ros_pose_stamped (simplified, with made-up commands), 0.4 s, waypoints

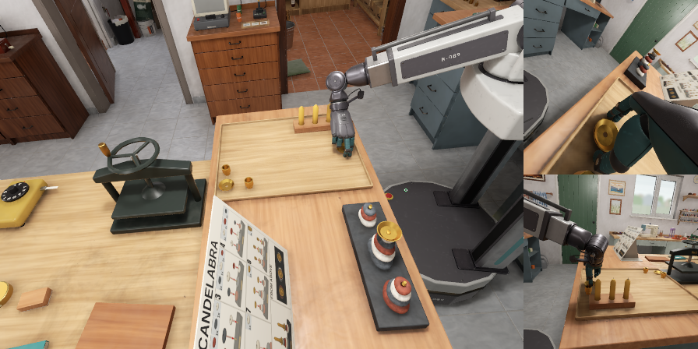R 500 83 819, 0 0 -100, -26 97 0, 61, tips 15 10 122, 24 87 123, 7 86 122, -9 32 78, -19 32 70. Base. Camera 612 905 1532, 17 -67 -72, -98 -15 -9
pose: {position: {x: 0.4996, y: 0.0831, z: 0.8194}, orientation: {x: -0.129, y: 0.992, z: -0.001, w: 0.001}}
gripper: {position: 0.0612}
thumb: {thumb_x: 0.0153, thumb_y: 0.0101, thumb_z: 0.1219}
index: {index_x: 0.0239, index_y: 0.0867, index_z: 0.1232}
middle: {middle_x: 0.0066, middle_y: 0.0860, middle_z: 0.1225}
ring: {ring_x: -0.0085, ring_y: 0.0316, ring_z: 0.0779}
little: {little_x: -0.0186, little_y: 0.0323, little_z: 0.0703}
base: {forward: 0.0000, left: 0.0000, turn_left: 0.000}

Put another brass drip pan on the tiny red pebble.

pose: {position: {x: 0.4997, y: 0.0832, z: 0.8188}, orientation: {x: -0.129, y: 0.992, z: 0.001, w: 0.001}}
gripper: {position: 0.0715}
thumb: {thumb_x: 0.0142, thumb_y: 0.0019, thumb_z: 0.1221}
index: {index_x: 0.0239, index_y: 0.0887, index_z: 0.1232}
middle: {middle_x: 0.0066, middle_y: 0.0890, middle_z: 0.1225}
ring: {ring_x: -0.0086, ring_y: 0.0309, ring_z: 0.0773}
little: {little_x: -0.0183, little_y: 0.0325, little_z: 0.0701}
